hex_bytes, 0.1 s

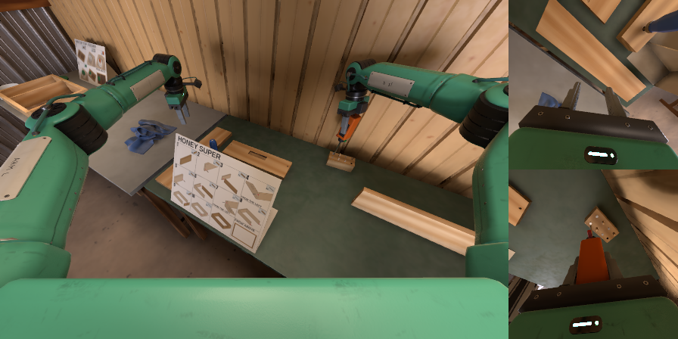R 387 437 581, 13 97 -21, 87 0 50, 42. L -308 440 665, -1 100 -1, -1 -1 -100, 48. Base. Head 0 50. Camera 1459, 0 77 64, 100 0 0

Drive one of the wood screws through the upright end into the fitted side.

800800800800800800B5780080080080080080090A800800800800800
